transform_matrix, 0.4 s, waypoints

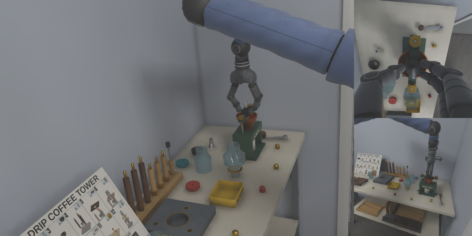R 396 -909 988, -1 0 -100, -93 38 1, 36, tips 0 -31 177, 15 27 178, -15 27 178. Base. Camera 506 687 1620, 11 -92 -37, -99 -6 -13
matrix: -0.377 -0.926 -0.012 0.396 -0.926 0.377 -0.002 -0.909 0.007 0.010 -1.000 0.988; gripper: 0.036; thumb: 0.000 -0.031 0.177; index: 0.015 0.027 0.178; middle: -0.015 0.027 0.178
base: 0.000 0.000 0.000

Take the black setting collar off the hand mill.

matrix: -0.369 -0.929 -0.007 0.395 -0.929 0.369 0.004 -0.906 -0.001 0.008 -1.000 1.048; gripper: 0.021; thumb: 0.000 -0.024 0.175; index: 0.015 0.021 0.176; middle: -0.015 0.022 0.177
